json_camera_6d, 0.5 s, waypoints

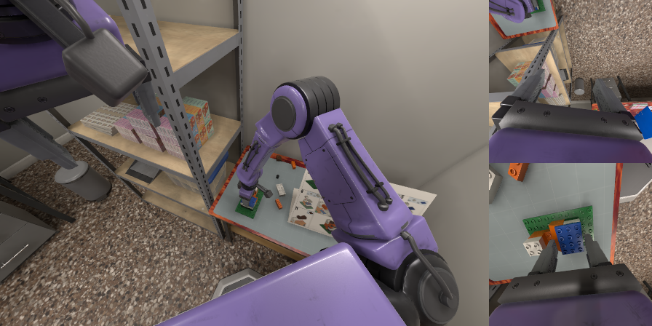R 19 160 747, 0 63 78, -40 71 -57, 53. L -168 -38 205, -22 45 87, -69 56 -46, 94. Base. Camera 756, 0 -63 -78
{"right": {"position": [0.019, 0.160, 0.747], "rotation": [0.914, 0.315, -0.254, -0.405, 0.714, -0.571], "gripper": 0.053}, "left": {"position": [-0.168, -0.038, 0.205], "rotation": [0.693, 0.697, -0.183, -0.686, 0.560, -0.465], "gripper": 0.094}, "base": [0.000, 0.000, 0.000]}

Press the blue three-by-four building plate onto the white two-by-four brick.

{"right": {"position": [0.019, 0.160, 0.748], "rotation": [0.910, 0.325, -0.258, -0.415, 0.710, -0.569], "gripper": 0.022}, "left": {"position": [-0.168, -0.039, 0.205], "rotation": [0.693, 0.696, -0.190, -0.688, 0.557, -0.465], "gripper": 0.094}, "base": [0.000, 0.000, 0.001]}
